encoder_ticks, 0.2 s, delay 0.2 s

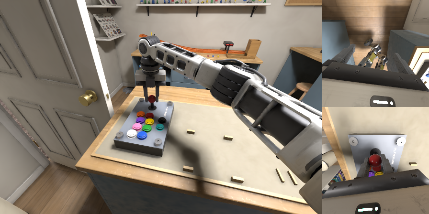R joints 86 17 -72 51 76 -100 51, 592 -156 105, 0 0 -100, -33 -94 0, 33. L joints 117 95 -86 133 -70 114 -92, 250 359 194, 0 0 -100, 71 -70 0, 110. Torso joints 389. Base. Camera 122 -29 417, 76 -27 -59, -34 -94 0
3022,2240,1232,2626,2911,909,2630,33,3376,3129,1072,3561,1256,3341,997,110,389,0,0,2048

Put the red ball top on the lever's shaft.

3009,2232,1260,2621,2882,897,3259,25,3375,3130,1071,3561,1254,3339,997,110,389,0,0,2048
